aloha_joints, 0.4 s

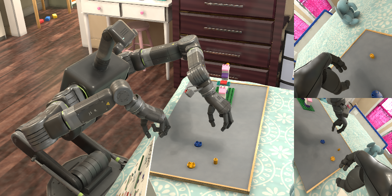R joints 141 63 -88 106 105 -73 4, 558 -232 193, 2 -1 -100, 74 68 1, 28, tips 15 25 124, 24 68 126, 6 68 125, -10 40 66, -21 39 60. L joints 133 20 -99 82 75 -72 63, 694 37 111, 0 0 -100, -100 5 1, 29, tips 15 -24 124, 24 -68 125, 6 -69 125, -10 -40 66, -21 -39 59. Torso joints 49. Base. Camera 1181 -1218 1000, -48 73 -49, 85 52 -5
[2.329, 0.341, -1.730, 1.436, 1.318, -1.250, 1.108, 0.30, 0.015, -0.024, 0.124, 0.024, -0.068, 0.125, 0.006, -0.069, 0.125, -0.010, -0.040, 0.066, -0.021, -0.039, 0.059, 2.455, 1.091, -1.540, 1.848, 1.839, -1.270, 0.071, 0.29, 0.015, 0.025, 0.124, 0.024, 0.068, 0.126, 0.006, 0.068, 0.125, -0.010, 0.040, 0.066, -0.021, 0.039, 0.060, 0.049, 0.000, 0.000, 0.000]

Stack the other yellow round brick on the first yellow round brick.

[2.219, 0.013, -1.737, 1.052, 1.302, -1.160, 1.023, 0.30, 0.015, -0.024, 0.124, 0.024, -0.068, 0.126, 0.006, -0.069, 0.125, -0.010, -0.040, 0.066, -0.021, -0.039, 0.060, 2.456, 1.090, -1.540, 1.849, 1.839, -1.271, 0.073, 0.29, 0.015, 0.025, 0.124, 0.024, 0.068, 0.126, 0.006, 0.068, 0.125, -0.010, 0.040, 0.065, -0.021, 0.039, 0.060, 0.049, 0.000, 0.000, 0.000]
